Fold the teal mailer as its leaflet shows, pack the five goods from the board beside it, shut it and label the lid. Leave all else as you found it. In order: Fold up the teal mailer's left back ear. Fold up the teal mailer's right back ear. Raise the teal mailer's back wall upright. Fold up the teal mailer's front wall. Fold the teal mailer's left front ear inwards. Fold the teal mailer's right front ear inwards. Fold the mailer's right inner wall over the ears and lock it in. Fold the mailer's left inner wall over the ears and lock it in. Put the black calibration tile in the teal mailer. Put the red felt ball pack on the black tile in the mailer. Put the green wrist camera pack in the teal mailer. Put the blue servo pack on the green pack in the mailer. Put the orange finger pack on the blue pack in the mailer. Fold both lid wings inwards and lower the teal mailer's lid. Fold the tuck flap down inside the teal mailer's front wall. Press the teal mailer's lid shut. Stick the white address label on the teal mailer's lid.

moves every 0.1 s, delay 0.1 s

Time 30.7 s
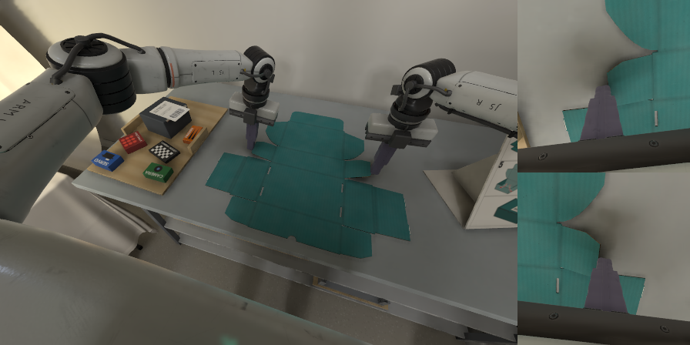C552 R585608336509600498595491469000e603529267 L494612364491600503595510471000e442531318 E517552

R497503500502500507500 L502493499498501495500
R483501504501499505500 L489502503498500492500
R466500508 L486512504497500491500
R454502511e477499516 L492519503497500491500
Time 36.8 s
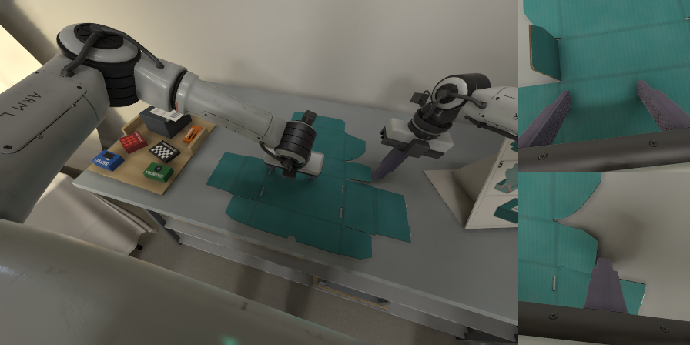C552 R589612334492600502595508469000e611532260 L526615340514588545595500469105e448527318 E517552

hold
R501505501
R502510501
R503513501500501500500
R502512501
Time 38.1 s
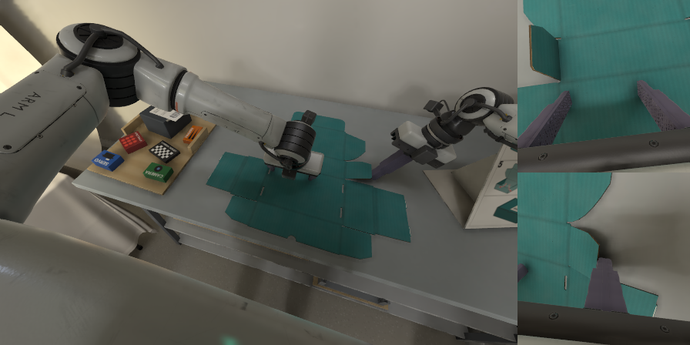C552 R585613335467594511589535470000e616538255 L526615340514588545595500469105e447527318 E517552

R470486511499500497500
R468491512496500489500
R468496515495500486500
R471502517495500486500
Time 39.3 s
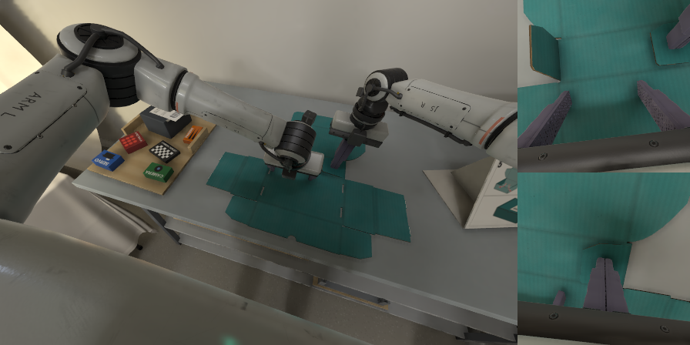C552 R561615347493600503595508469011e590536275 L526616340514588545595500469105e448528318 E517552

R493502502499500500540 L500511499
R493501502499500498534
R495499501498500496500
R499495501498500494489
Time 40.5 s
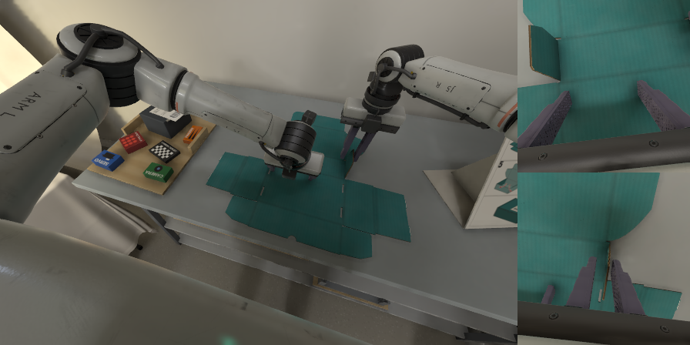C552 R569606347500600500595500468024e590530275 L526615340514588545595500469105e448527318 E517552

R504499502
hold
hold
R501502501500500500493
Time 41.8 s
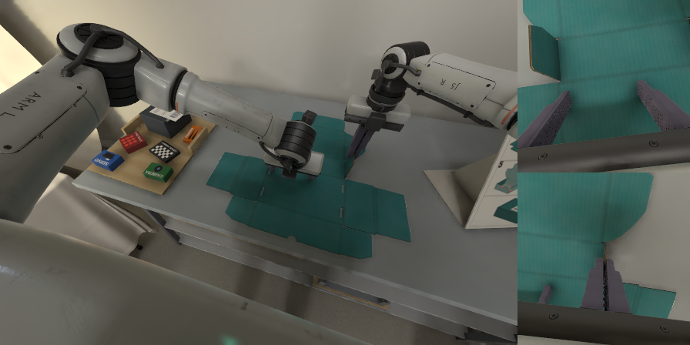C552 R571605347500600500595500469003e590530275 L526615340514588545595500469105e448527318 E517552

R499497496502500499500
R497493490504500498500e519486489
R494489483505500498500e525484484
R491488478505499499500e525486483
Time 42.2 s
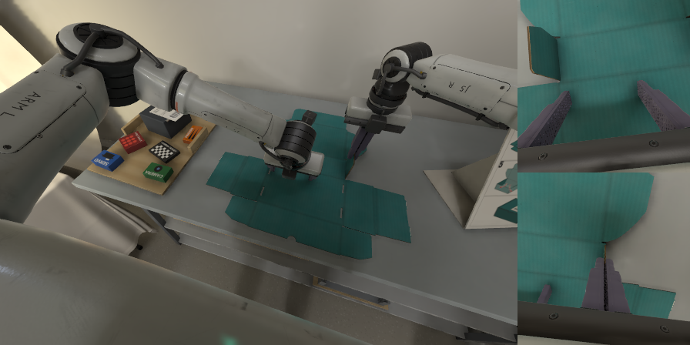C552 R570604345503600506595499469002e596527272 L526615340515589544595500469105e447527318 E517552

R490491476505499499500
R489495474505499499500
R488499473505498499500
R487504472505498499500
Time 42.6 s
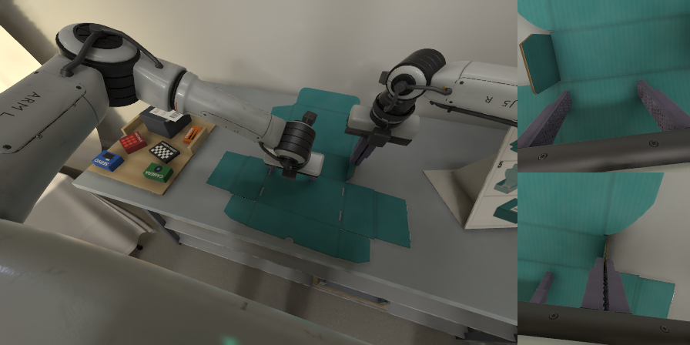C552 R568600337507598519594499467003e606522264 L526616339515589544595500468105e447527318 E517552

R488510472504498499500
R488516473504497498500
R489522476503497498500
R491527482501497499500
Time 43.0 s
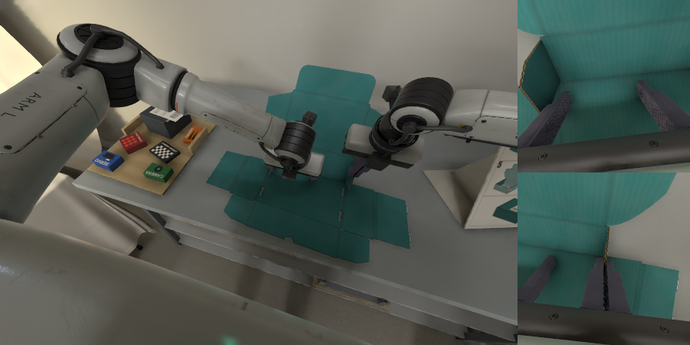C552 R565601327511594532594500467003e613520258 L527616340515589544595500468105e448528318 E517552

R494531489499498501500
R497534497498498501500
R499535502e498513504
R501533505
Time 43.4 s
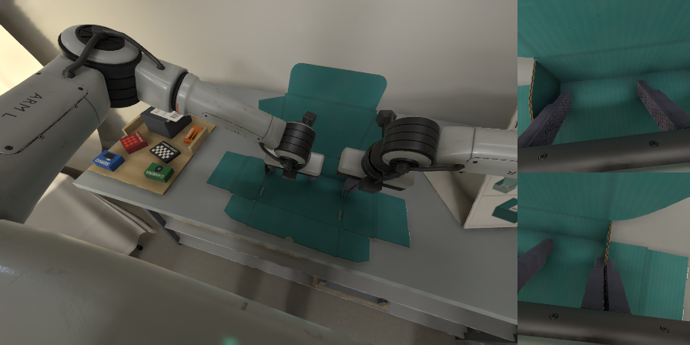C551 R562608322513592536595500467003e614524258 L527616340515588545595500469105e448528319 E517552

R502527506
R502527503
R502527503
hold
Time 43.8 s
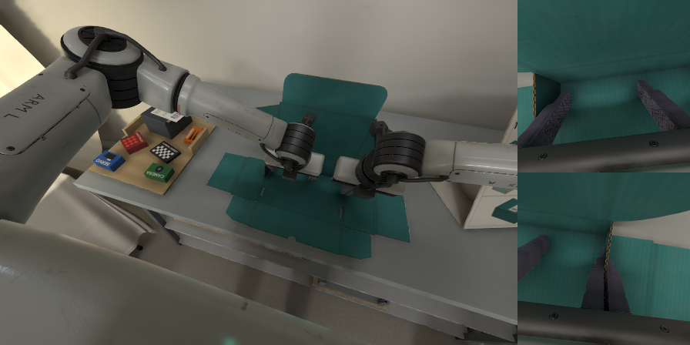C551 R562614322512592537595500468003e613526259 L527616341514588545595500470105e448528319 E517552

R502516502
R502516502
hold
L498510499498501501460
L497504497498501501460
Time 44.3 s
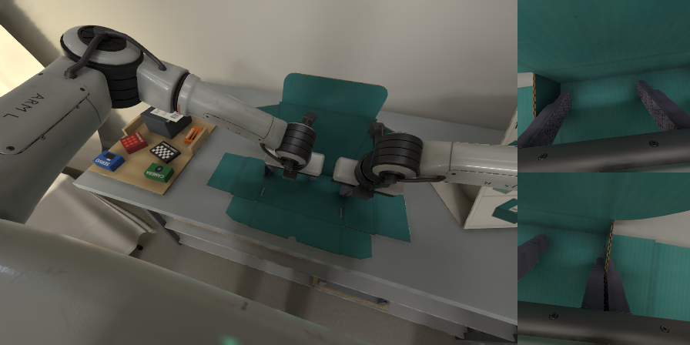C551 R562615323512593536595500468002e613527260 L527616341514588545595500470105e448528319 E517552

L496497492497501501460
L494488483
L493481473497500501500
L490487462496500502460
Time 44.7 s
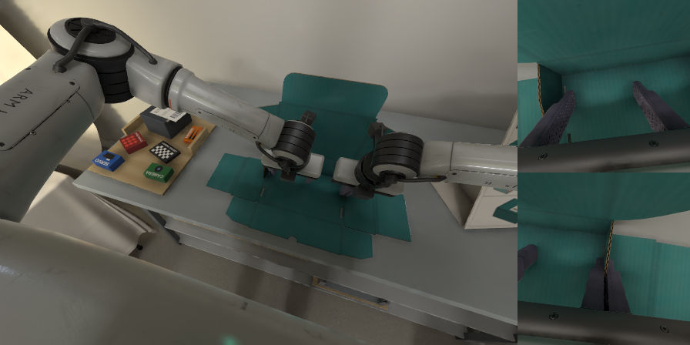C552 R562615322512593536595500469002e613527259 L525612334514589543595500469080e446526318 E517552

L487496455495500502460e500492499
L487500451494500502460e503495499
L487500450494500502460e506498499
L488500450494499502470e510500499
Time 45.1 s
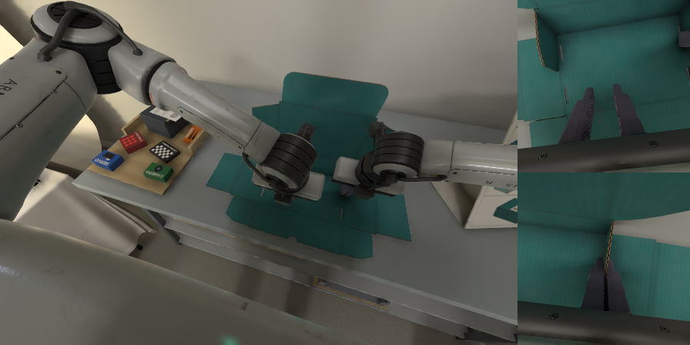C552 R562614322512593536595500469002e613527259 L519609314513592536595499469018e445522318 E517552

L487502450494499503500e513502499
L488508454495500502500e515505499
L490514461e517511499
L493515472498500501500
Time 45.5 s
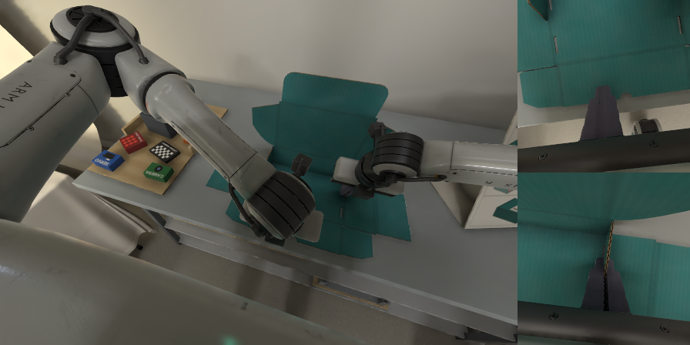C552 R562615322512593536595500469002e613527259 L513611293510595531595499469000e450523318 E517552

L496512483
L499507494
L500503499
hold
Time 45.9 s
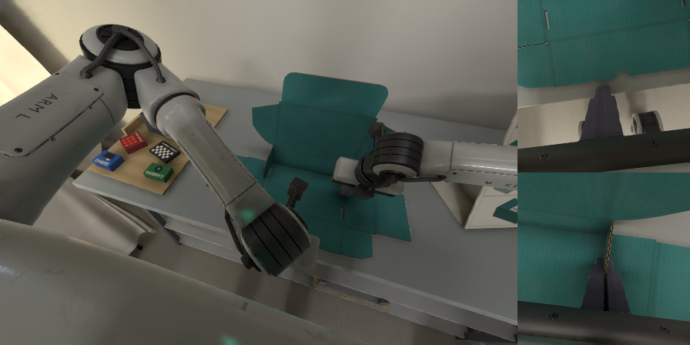C552 R562615322512593536595500469002e613527259 L512615286510595530595500469000e455528317 E517552

hold
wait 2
L501501503
hold
L501501502
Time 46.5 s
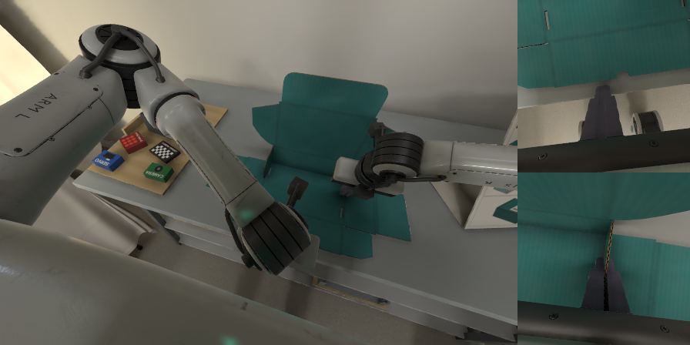C552 R562615322512593536595500469002e613527259 L512614286510595530595500469000e455527317 E517552

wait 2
R502515501499500504500
R502514501500500507500
R502514502502499512500
R501514502503499515500 L501501502
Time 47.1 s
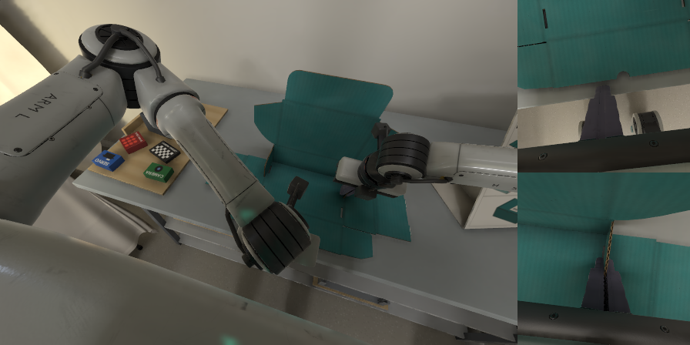C552 R562615322508593537595505468002e615527257 L512614286510595530595500469000e455527317 E517552

R501514500502500513500 L502502504502500500500
R501514500501500509500 L504503508504500499500
R500514500500500505500 L505504511506500498500
L505505512507499498500
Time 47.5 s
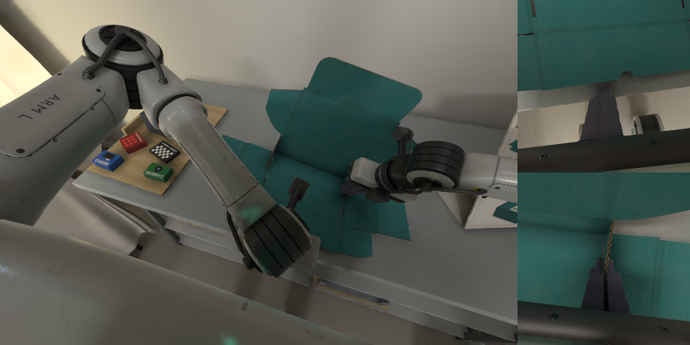C552 R562614323492590542593523470002e622530248 L513615287510594532595500469000e456528317 E517552

R500515500497500498500 L503503510
R500515500496499494500 L502501507501500499500
R500516500495499490500e485499522 L501500506
R500517500494500487500e479497527 L502499506
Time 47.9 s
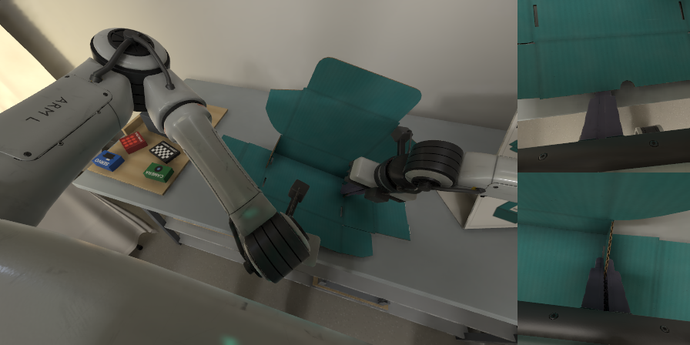C552 R562615323495591541593519469002e621530250 L514616291512592538595500470000e457528317 E517552

R501518499494500488500e479498525 L503499506
R502518499495499491500e485502517 L504498506
R502517498496499495500 L504494508
L505490510
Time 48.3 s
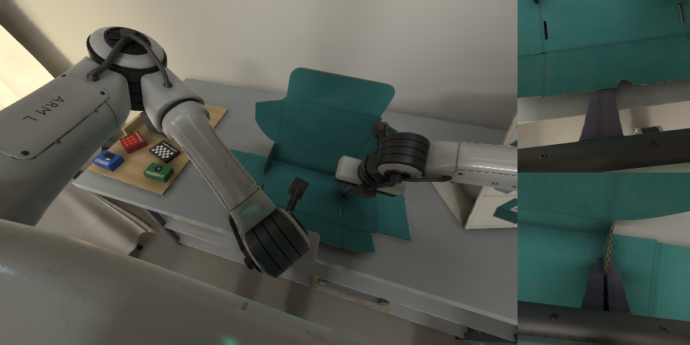C552 R562615323510593536595503468003e614527258 L514616292512592538595500470000e457528317 E517552

L506485514501500499500
L508481518500500497500e486483501
L512480522498501494500
L516482524497503490500
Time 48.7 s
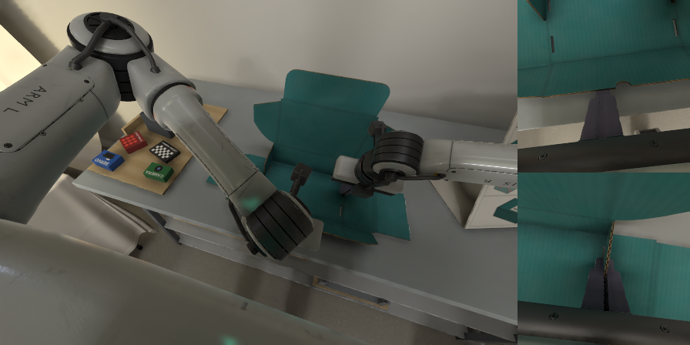C552 R562615323511593536595501468002e613527259 L516609297515592538595497469000e450522318 E517552

L523486521497503486500
L529489517496503484500
L533492514495504483500
L531496514495504482500
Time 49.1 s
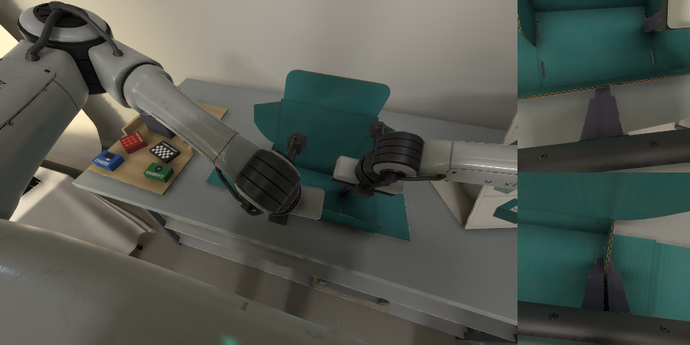C552 R562615323511593536595501468002e613527259 L524604303531589532592480466000e441523318 E517552

L529500515496503483500e480518499
L527504516497503485500e487516499
L523508515498503489500
L516512514498502493500
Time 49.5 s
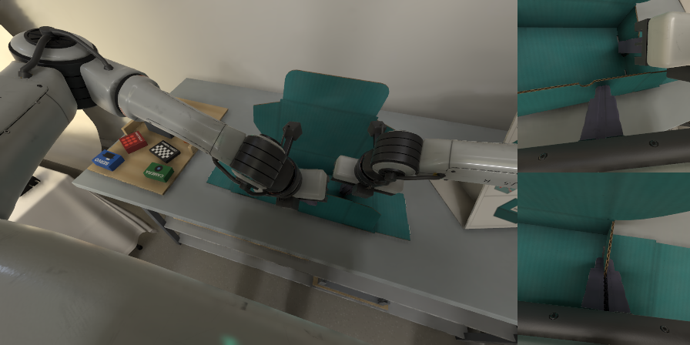C552 R562614323512593536595500468002e613526259 L536603309553581524583457464000e433529318 E517552

L510512512
L506511509
L504507506
L503505503
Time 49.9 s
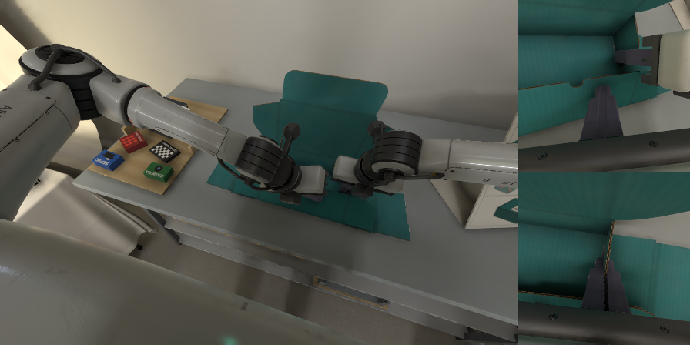C552 R562615323512593536595500468002e613526260 L540607313558579522580452464000e432534318 E517552

L500503500
L496500495499500502500
L489497487499500504500
L482494481499500506500e498488500
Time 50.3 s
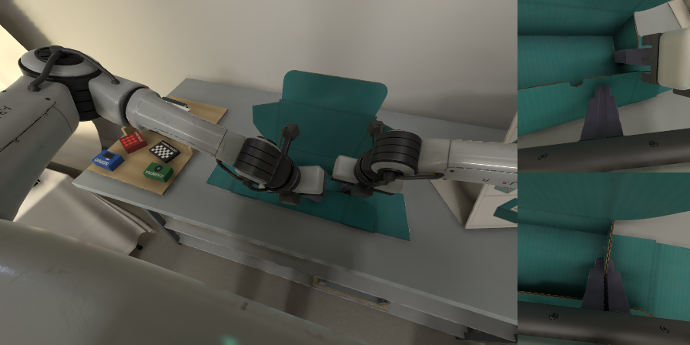C552 R562614323512593536595500468002e612526260 L539606312557579522580452464000e431533318 E517552

R503517497e501507499 L476494479498499508500e498483500
L471495479497499511500
L465499481497499514500
L462503485497499517500
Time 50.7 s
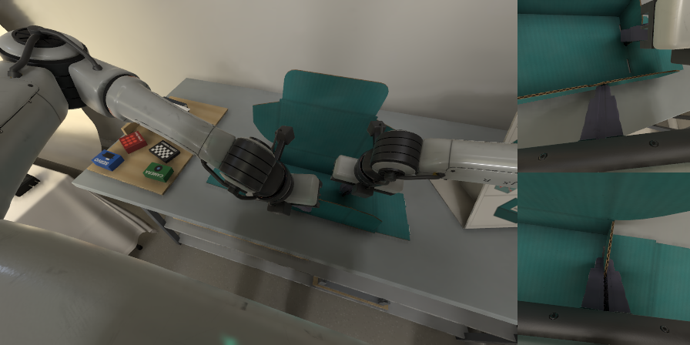C552 R562614323512593536595500468002e613526259 L529603303548585521585461465000e430527318 E517552

L458506492498499517500e499483498
L456508500499498516500e494486497
L454511509500498515500e488491496
L454512514500499515500e483494496
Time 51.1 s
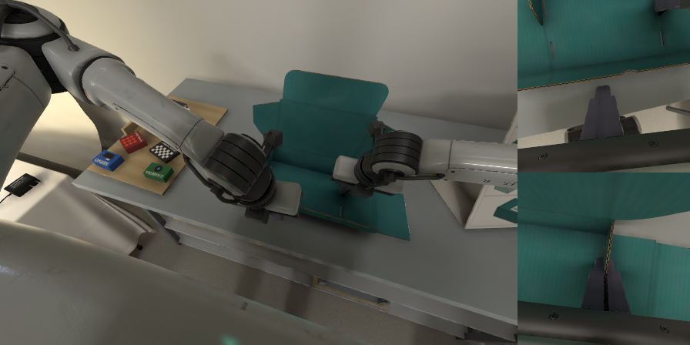C552 R562615323512593536595500468002e612526259 L511605299527594520593480468000e428521317 E517552

L456512515500499514500e483496496
L460511514500498513500e488497496
L471508510500498510500
L482505507500499506500
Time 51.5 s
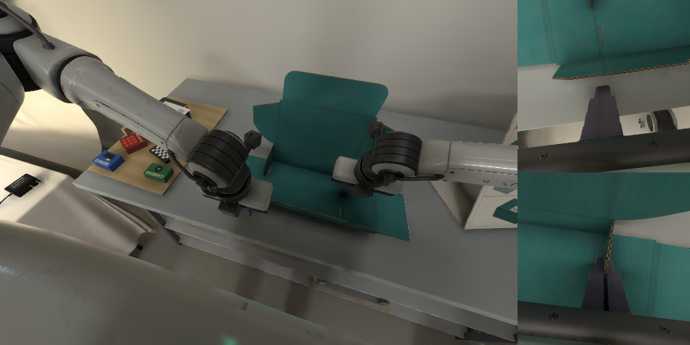C552 R562615323512593536595500468002e613526259 L492610305507598521595500470000e421519315 E517552

L492503504500500503500
hold
hold
hold
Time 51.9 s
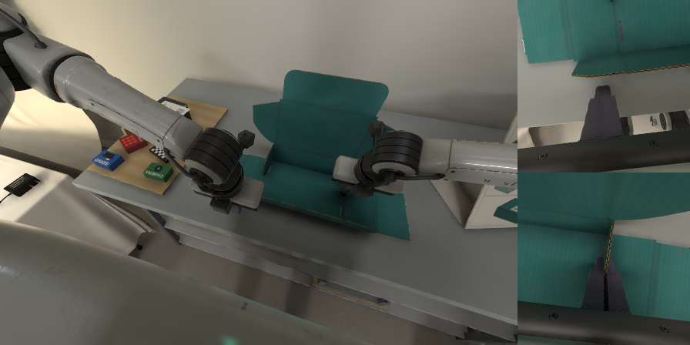C552 R562615323512593536595500468002e613526259 L487611306502598521595505470000e419519314 E517552

hold
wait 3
L500502504502500499500
L500505508505501497500
L499508514510501495500
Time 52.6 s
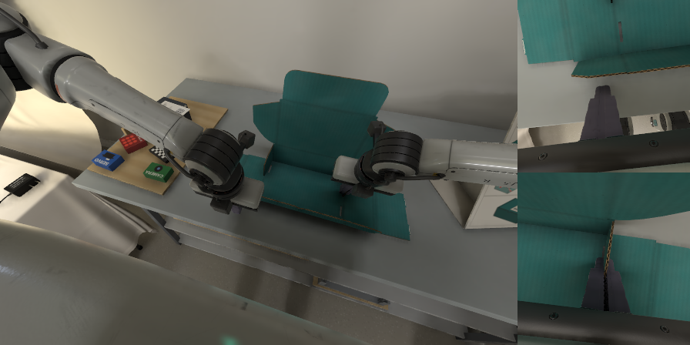C552 R562615323512593536595500468002e612526259 L487611306502597522595505470000e419519314 E517552

L499509519513501493500
L501508523511502493500
L503505525507502493500e484504494
L505500524499502490500
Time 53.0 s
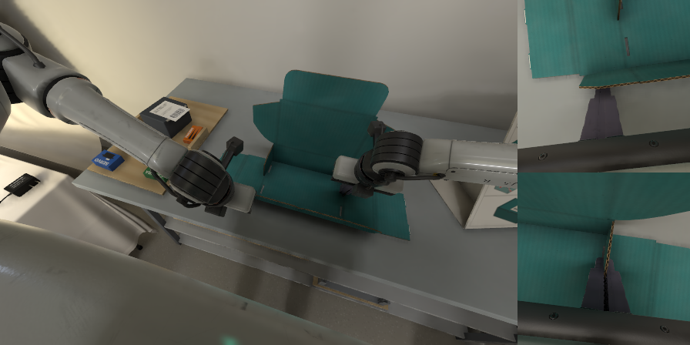C552 R562615323512593536595500468002e613526259 L487614314512592537595501469000e414524313 E517552

L506496521491503488500
L509494520487504489500
L514492519485504491500
L520492517483503495500
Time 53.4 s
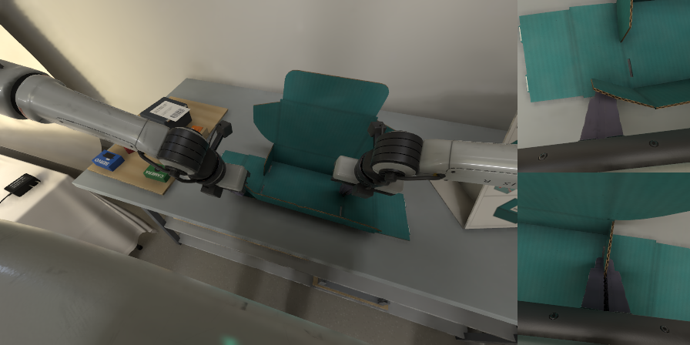C552 R562615323512593536595501468002e613526259 L489614322527592528592483466000e402523307 E517552

L525492515483502499500
L530495509484502504500
L531498502486502509500
L530501494490501514500e560493519
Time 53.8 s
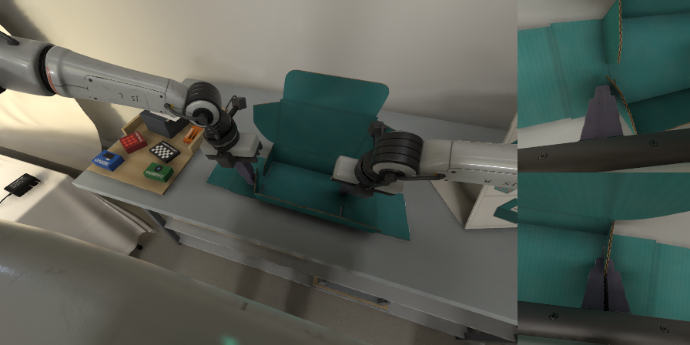C552 R562615323512593536595501468002e613526259 L499610328529596503591473468000e410520311 E517552

L528504489493501516500e563493514
L522507483497501514500
L515508480499500510540
L507506485500500506540
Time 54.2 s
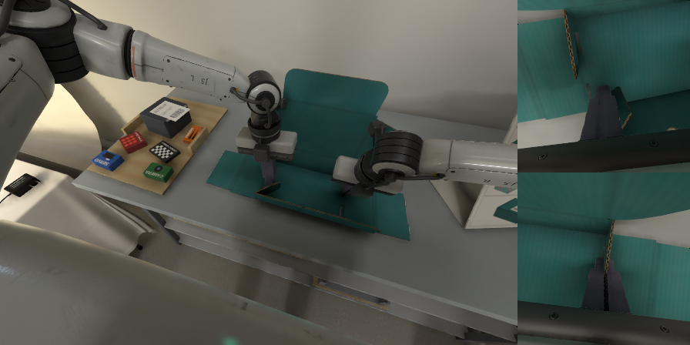C552 R562615323512593536595500468002e612526259 L510611323508599491594489468000e435518317 E517552

L503504492501500502540
L502503498502500501540
L502503503504500501540
L503503506505500502531
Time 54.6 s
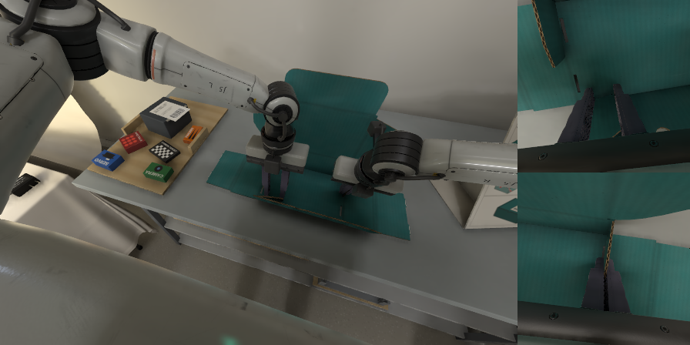C552 R562615323512593536595500468002e613526259 L512613318502600493595495468040e441517317 E517552

L502502509507500501500
L498498515513500498489
L493494520519500495474
L490491521523500493500
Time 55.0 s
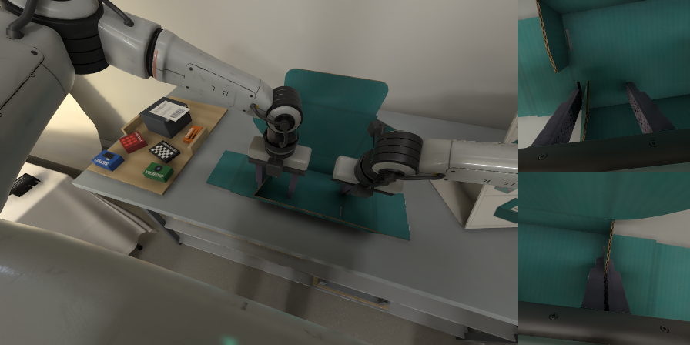C552 R562615323512593536595500468002e612526259 L512613322502600506595500468071e443514317 E517552

L490491519524500492469
L490492517525500492500
L491492516526500492494
L495493516526500491500
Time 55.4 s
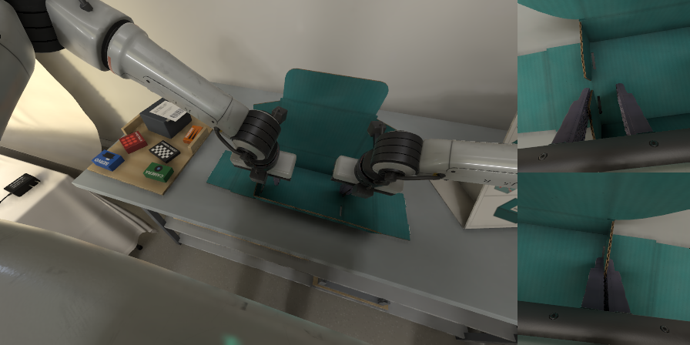C552 R562615323512593536595500468002e613526259 L507609330513590541595501468040e436507315 E517552

L501494516526500491500e509518506
L504494516526500491500e519524506
L506494514524500492500e521525506
L506496511518500494500e525514503
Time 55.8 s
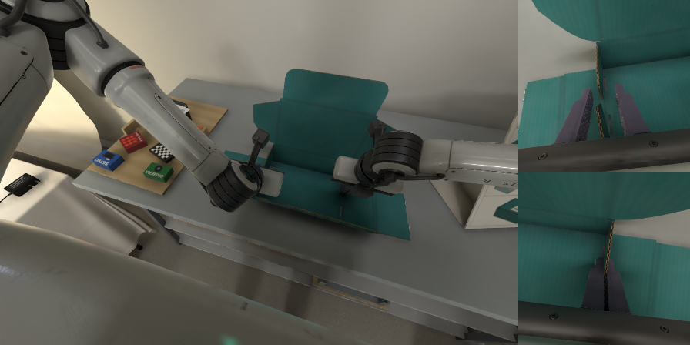C552 R562615323512593536595500468002e613526259 L506606336524565572595500468035e439514317 E517552

L504498508512500496497e537493497
L502499505506500498500e530487495
hold
hold
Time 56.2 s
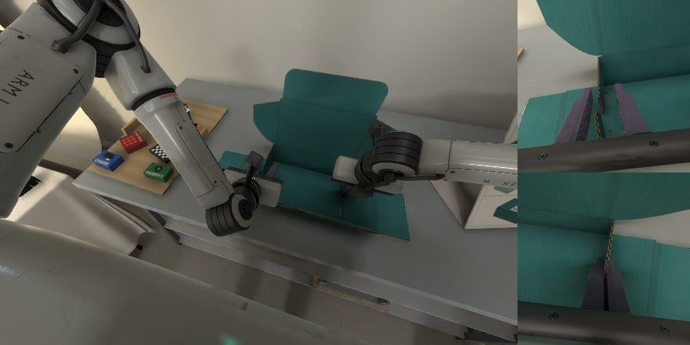C552 R562615323511593536595501468002e612526259 L507604339528548583595500468035e451515316 E517552

hold
hold
hold
L501501501500500500495
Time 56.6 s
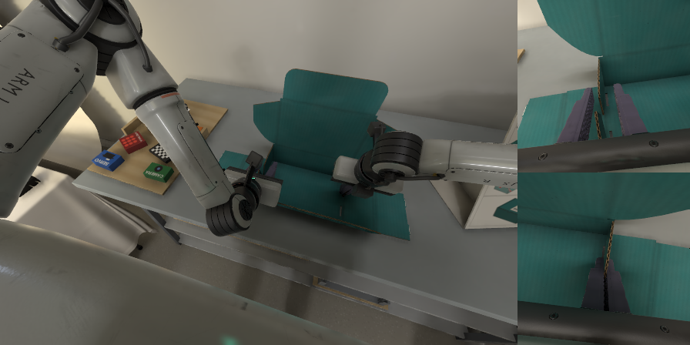C552 R562615323512593536595500468002e613526259 L507604339528548583595500468032e452515316 E517552

hold
L501502501499500500495
hold
L501501501500500501495
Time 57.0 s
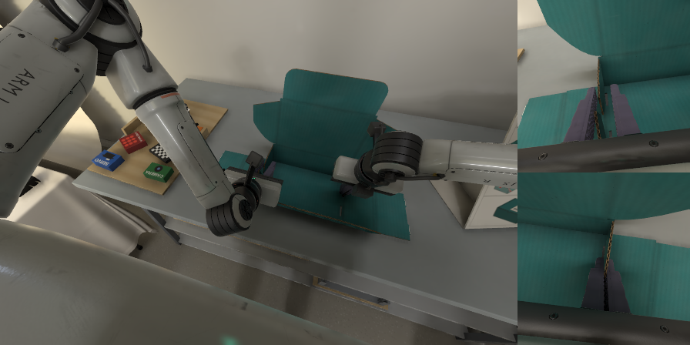C552 R562615323512593536595500468002e613526259 L507604339528548583595499468022e452515316 E517552

hold
L501501501500500500495
hold
L502501501499500500496
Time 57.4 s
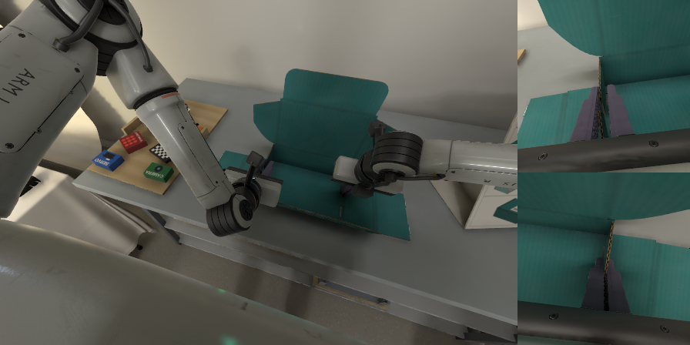C552 R562615323512593536595500468002e613526259 L507604339528548583595500468013e452515316 E517552

hold
L503501501500501500497
hold
L504501500500501499497
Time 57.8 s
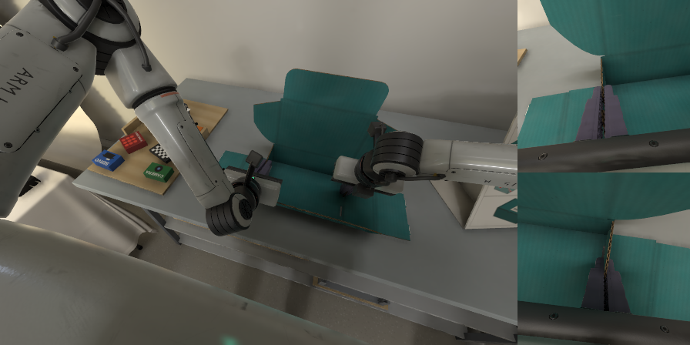C552 R562615323512593536595500468002e613526259 L507604339527548583595501469004e452515316 E517552

hold
L504502500499501499500
L504504502498501500500
L504507504496501501500e489504502
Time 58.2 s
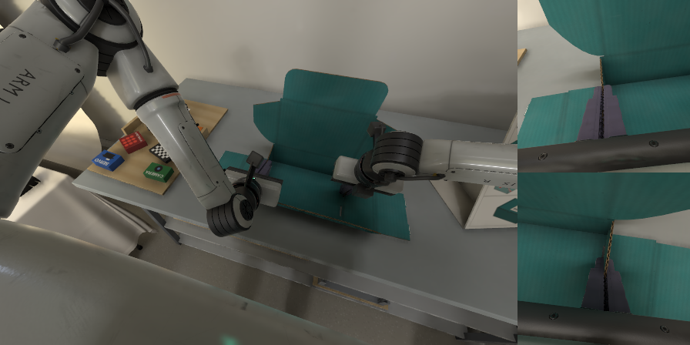C552 R562615323512593536595500468002e613526259 L507604339527548583595500469002e452515316 E517552

L505512507494501501505e483509503
L505517509491500502500e481509503
L505522510489499503500e481510503
L505525512489499503505e487510502
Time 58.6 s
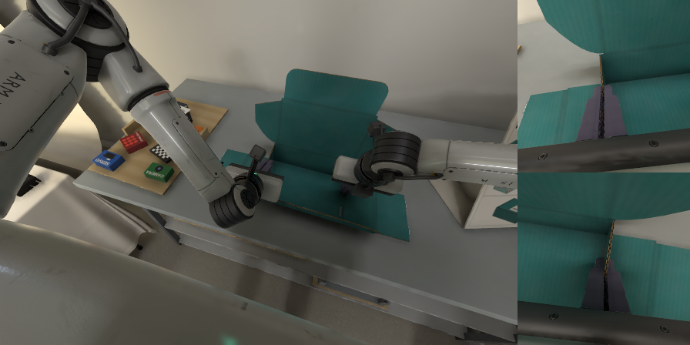C551 R563615324512593536595500467003e612527260 L508607342526555580595500468004e446517318 E517552

L504521511492499503500e491511502
L504521511492498503500e491514502
L502519507494497503500e497513502
L501515504e504512501
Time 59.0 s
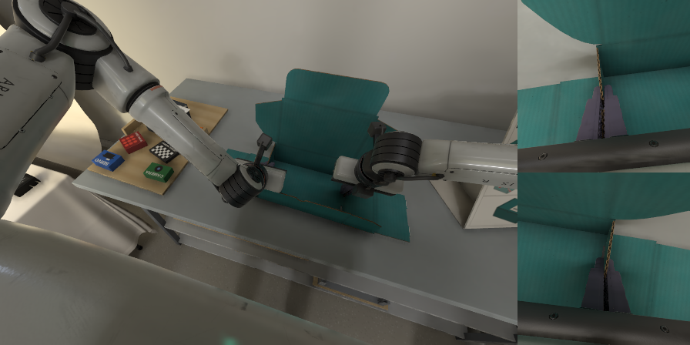C552 R563615323512593536595500468003e612526260 L510613345526565571594499467003e440520318 E517552

hold
hold
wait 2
L500509501501498501490
R499516498498498501516
